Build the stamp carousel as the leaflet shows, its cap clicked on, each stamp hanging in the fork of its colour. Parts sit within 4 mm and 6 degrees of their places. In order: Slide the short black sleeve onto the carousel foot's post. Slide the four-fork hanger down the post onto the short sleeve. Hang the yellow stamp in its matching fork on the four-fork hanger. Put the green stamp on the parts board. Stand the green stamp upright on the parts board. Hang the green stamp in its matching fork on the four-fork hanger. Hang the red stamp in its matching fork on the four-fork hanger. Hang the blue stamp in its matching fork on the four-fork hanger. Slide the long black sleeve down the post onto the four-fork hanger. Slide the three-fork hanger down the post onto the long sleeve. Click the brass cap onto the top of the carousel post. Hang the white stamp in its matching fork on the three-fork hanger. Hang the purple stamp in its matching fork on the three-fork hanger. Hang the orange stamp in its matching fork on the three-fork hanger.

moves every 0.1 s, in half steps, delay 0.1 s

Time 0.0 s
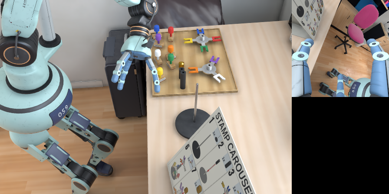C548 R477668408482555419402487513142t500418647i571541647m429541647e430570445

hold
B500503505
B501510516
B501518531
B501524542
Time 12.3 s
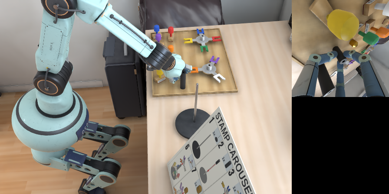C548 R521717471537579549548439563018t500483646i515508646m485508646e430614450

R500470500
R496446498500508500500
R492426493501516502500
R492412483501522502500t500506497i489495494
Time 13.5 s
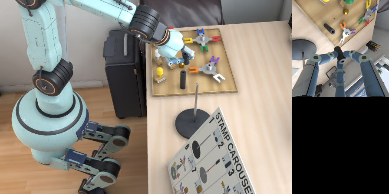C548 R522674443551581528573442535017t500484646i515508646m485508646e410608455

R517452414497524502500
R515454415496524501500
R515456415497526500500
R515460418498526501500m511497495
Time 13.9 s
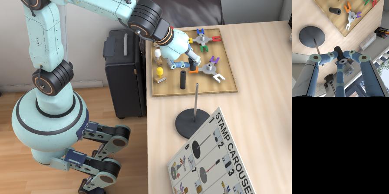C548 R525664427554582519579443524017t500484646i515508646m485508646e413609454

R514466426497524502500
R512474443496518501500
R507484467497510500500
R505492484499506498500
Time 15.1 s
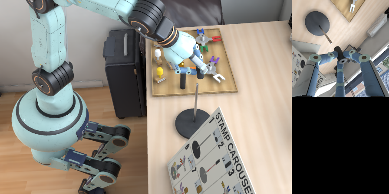C548 R527657411556583508582444512017t500484645i515508646m485508646e419610451

R498512501496500511500
R500520503492500516500
R499524506490500520500
R500526503494500515500t500505498i488496495m512497495
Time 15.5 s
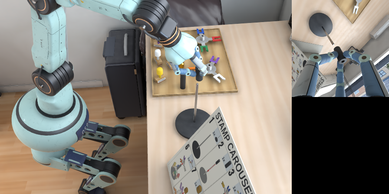C548 R527660411548588505587452514017t500484645i515508646m485508646e422611450

R500528503496500508500
R498530501498500504500
R498538501
R500556500i487496494
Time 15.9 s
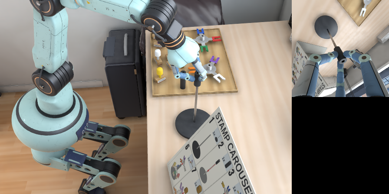C548 R527667412542591502589458515017t500484646i515509646m485509646e423612449

R500572500
R500582500502500499500
R498584501500500497500i488496494
R497584500
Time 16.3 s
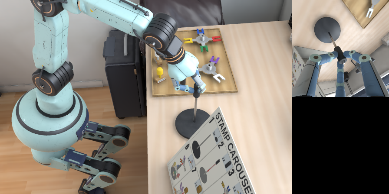C548 R527683412543590503589457515017t500484646i515509646m485509646e424612449

R498584501
R500586500
R498582501t500504498
R498574501
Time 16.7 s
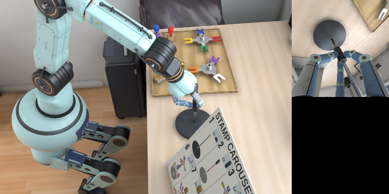C548 R527699412544590503589457515017t500485645i515509646m485509646e427613447

R498562501i487496494m511497495
R498546501500500497500
R500528500
R499512498500500500500m512497495
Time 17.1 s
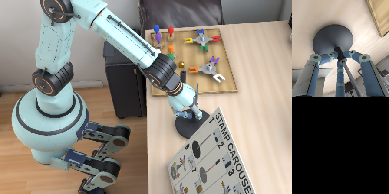C548 R527713412545589503588455515017t500485645i515509646m485509646e432615445

R500504500i488496494m513496494
Rm512497495
hold
Rt500502499i491497496m509497496
Rt500501500i497499499m503499499
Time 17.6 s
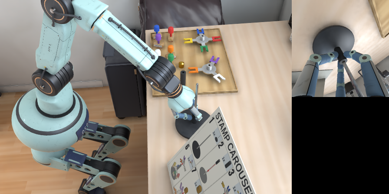C548 R527714412545589503588456515018t500485645i516510646m485510646e432616445

Rt500499500i501500500m499500500
Rt500497500i502501500m497501500
Rt500494500i504502500m496502500
Rt500492501i505503500m495503500
R500498500i504502500m496502500
hold
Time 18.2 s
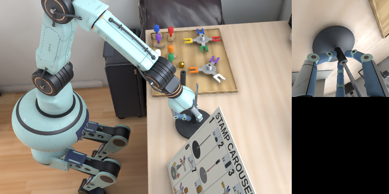C548 R527715412544590503588456515030t500478646i520512646m480512646e432616445

hold
Rt500499500
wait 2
R486494498t500497501i502500501m498501501
R472486496t500499500i500499500m500499500
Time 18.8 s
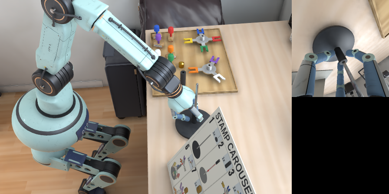C548 R526714412544590503588456515034t500475646i521513646m478513646e431615445

R459478499
R455472507500498503500t500501500m501499500
R452462530500496503500
R456454557501494504500
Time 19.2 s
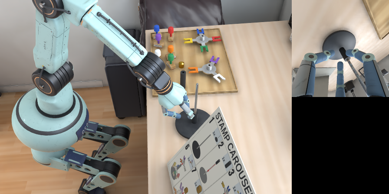C548 R516708414544590503589456516034t500475646i521512646m478512647e422611450

R466454580499494506500
R475460592499494506500
R492470600499494506500
R504476606499492506500
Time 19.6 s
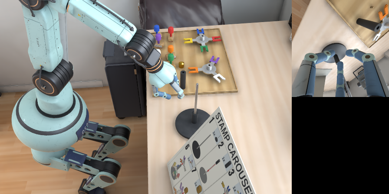C548 R511700430541591504589459519033t500475646i521512646m479512647e412609454

R516486606499492506500
R525494604502492506500
R532502604502492506500
R538506602501492504500
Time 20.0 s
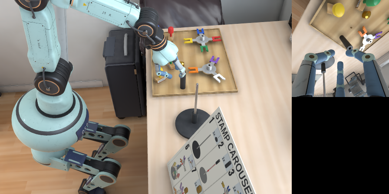C548 R516698456536593506590464525033t500475646i521512646m479512647e412609452

R543510598501492504500
R546514599499492506500
R547516597499492506500
R549516596502490506500
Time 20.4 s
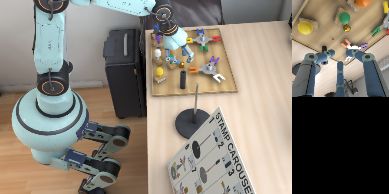C548 R525700477532595506590468531033t500475646i521512646m479512647e426612454

R549518596502490506500
R549518596501490507500
R545518597499488508500
R543516598499486508500
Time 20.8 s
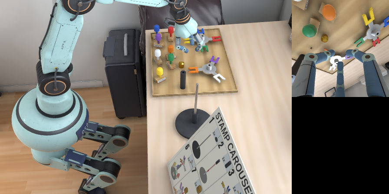C548 R535704499525596508589473538033t500475646i521512646m479512647e442620463

R545516597501486507500
R545518597501488507500
R540518591501492504500
R536516583501496502500
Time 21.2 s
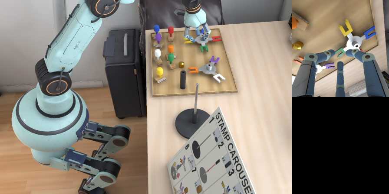C548 R545708519519598509587479545033t500475646i521512646m479512647e456632475

R526510563501498502500
R517506542500498500500
R507502519
hold
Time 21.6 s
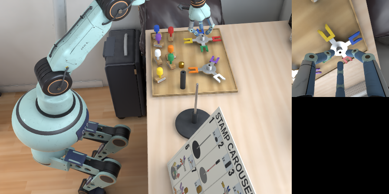C548 R549709529518598510586479546033t500475646i521512646m479512647e462640482

hold
hold
hold
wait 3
R503514498
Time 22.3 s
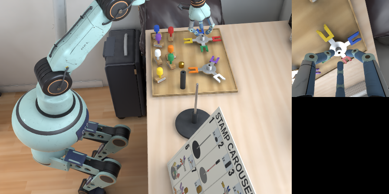C548 R549709529519598510586479546033t500475646i521512646m479512647e461639481

R506528495
R505534496
R502530499
R500520500
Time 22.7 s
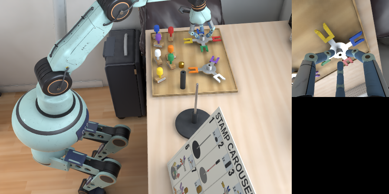C548 R549715529518598510586479546033t500475646i521512646m479512647e463641481

hold
hold
Rt500505500i497498500m504498500
hold
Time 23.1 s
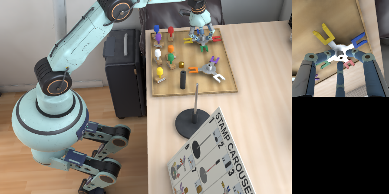C548 R549716529519598510586479546033t500475646i521512646m479512647e463641481

Rt500505500i497498500m505498500
Rt500505500i496498500m505497500
Rt500505500m504497500
Rt500505500i496498500m505497500
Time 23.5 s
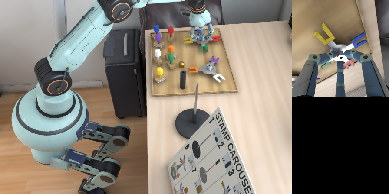C548 R549716529519598510586479546020t500483647i517510646m485509647e463641481

Rt500502500i501500500m501500500
Rt500503498i496498498m505497497
Rt500506497i492495496m509495495
Rt500508496i488493494m512493493
Ri489494495m511493494
Ri490495495
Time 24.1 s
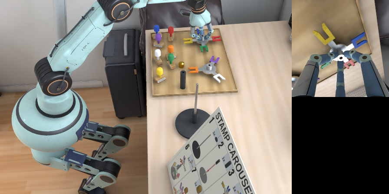C548 R549716529519598510586479546017t500484646i516509646m486508646e463641481

hold
hold
R500486500
R499472496501502502500
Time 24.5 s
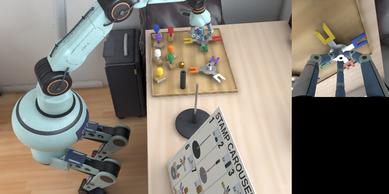C548 R549716529518598510586479546017t500484646i515509646m486508646e463641481

R496464475501506502500
R490464452500510500500
R483458429500512500500
R479450415498514501500
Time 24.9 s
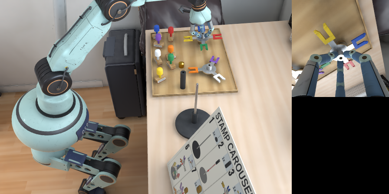C548 R548710523518598509588479543016t500484646i515509646m486508646e460637478

R478446406500520503500
R475446406500524503500
R475446408500530503500
R475446408498536501500
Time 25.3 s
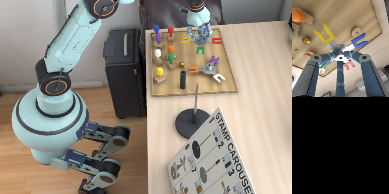C548 R543697501519598507594480527016t500484646i515509646m486508646e449625466

R476450407497536502500
R478452406498534504500
R478454403500532503500
R477456402500530503500
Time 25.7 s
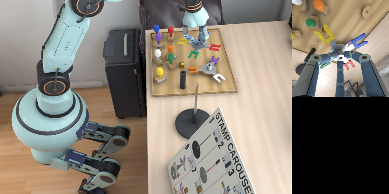C548 R538687481518598502598482502016t500484646i515509646m486508646e441619458

R478456403498528504500
R478456403497528502500
R478454400498528501500
R478454400498526501500
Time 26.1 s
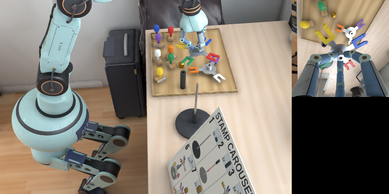C548 R533677459517599497597483481016t500484646i515509646m486508646e435616454

R483460399500522503500
R487464399498516501500
R490470396498510501500
R494470394498508501500
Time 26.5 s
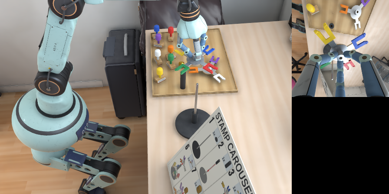C548 R529669437515599495593484467016t500484646i515509646m486508646e434616450

R494474398
R496478410
R496484432500502500500
R497490454
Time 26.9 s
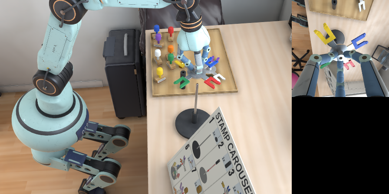C548 R528664418515599495592485464016t500484646i515509646m486508646e437618446

R498496478
R501498494497500500500
hold
hold
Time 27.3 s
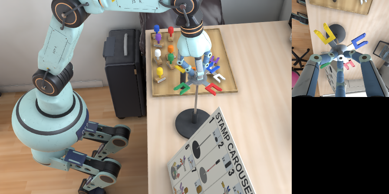C548 R527662412515599494592484464016t500484646i515509646m486508646e438619444

hold
hold
Rt500508496i491494496m510495495
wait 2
R500512497501500502500
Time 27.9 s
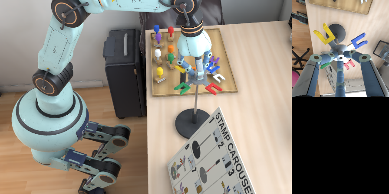C548 R527662412515599494592484464016t500485646i516508646m486508646e438619444

R502526496
R503530498501500502500
R502528499
R500532500
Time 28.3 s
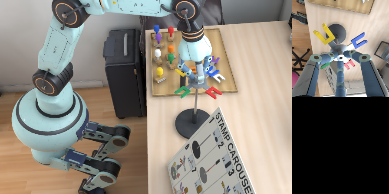C548 R528668412513599495592486463016t500485646i516508646m486508646e439619444

R500542500499500498500
R498556501496500488500
R496566501492500476500
R494572502487502470500
